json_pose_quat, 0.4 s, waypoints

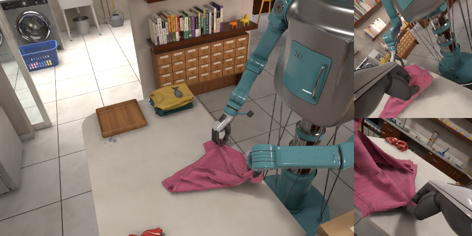R 409 -90 33, -1 20 -98, 100 3 0, 0, tips 16 43 122, 17 57 125, 4 52 123. L 441 191 130, 0 1 -100, 34 94 1, 0, tips 19 -46 121, 17 -58 125, 4 -50 122. Base. Camera 875 715 899, -24 -75 -61, -93 36 -7
{"right": {"position": [0.409, -0.090, 0.033], "rotation": [0.071, -0.694, -0.714, -0.068], "gripper": 0.000, "thumb": [0.016, 0.043, 0.122], "index": [0.017, 0.057, 0.125], "middle": [0.004, 0.052, 0.123]}, "left": {"position": [0.441, 0.191, 0.130], "rotation": [0.003, -0.172, -0.985, -0.003], "gripper": 0.000, "thumb": [0.019, -0.046, 0.121], "index": [0.017, -0.058, 0.125], "middle": [0.004, -0.050, 0.122]}, "base": [0.000, 0.000, 0.000]}

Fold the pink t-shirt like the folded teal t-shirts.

{"right": {"position": [0.409, -0.090, 0.034], "thumb": [0.019, 0.064, 0.111], "index": [0.020, 0.039, 0.118], "middle": [0.004, 0.048, 0.120]}, "left": {"position": [0.441, 0.191, 0.117], "thumb": [0.019, -0.066, 0.111], "index": [0.019, -0.038, 0.117], "middle": [0.005, -0.047, 0.121]}}
